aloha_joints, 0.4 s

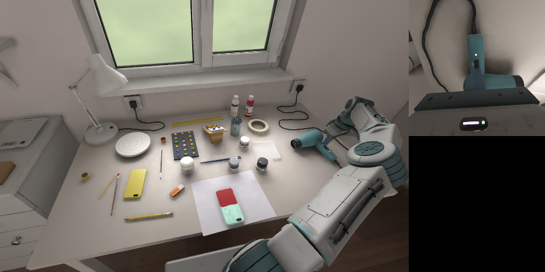R joints 72 69 52 47 -41 74 -50, 501 -556 811, 15 3 -99, -21 98 0, 0. Torso joints 402. Base. Head -11 42. Camera 5 134 1420, 72 -14 -67, -20 -98 0
[1.252, 1.203, 0.906, 0.817, -0.723, 1.293, -0.867, 0.00, 0.402, 0.000, 0.000, 0.000, -0.197, 0.740]

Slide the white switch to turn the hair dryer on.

[1.250, 1.169, 0.908, 0.800, -0.701, 1.339, -0.877, 0.00, 0.402, 0.000, 0.000, 0.000, -0.197, 0.740]
